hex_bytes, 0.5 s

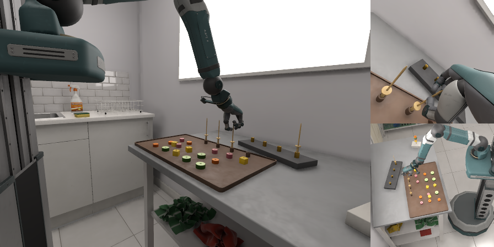R 219 154 757, 10 99 5, 88 -11 45, 5, tips 17 33 107, 18 62 108, 7 44 74. Base. Camera 257, 0 16 99, 100 -2 0

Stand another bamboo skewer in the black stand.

8007F985C800800800FFF8008198008037AA803800800800800800800
